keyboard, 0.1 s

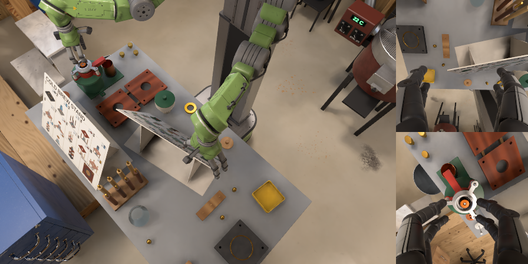R -479 967 818, 1 100 1, 22 0 -98, 55, tips 18 -36 147, 18 35 147, -18 35 147, -18 -36 147. L 45 875 325, 0 100 0, -70 0 72, 126, tips 18 74 147, 18 -74 147, -18 -74 147, -18 74 147. Base. Camera 1188, 2 90 43, 100 -3 0

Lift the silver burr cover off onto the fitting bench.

R> a1 f5 s3
